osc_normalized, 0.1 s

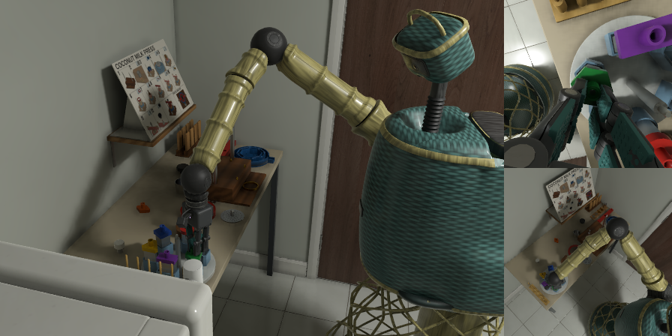R 679 67 121, 0 0 -100, 74 -67 0, 15. Camera 427 1236 1005, 7 -89 -46, -100 -9 2

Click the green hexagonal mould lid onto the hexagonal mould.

[0.001, -0.004, -0.017, 0.000, 0.000, 0.000, 0.85]
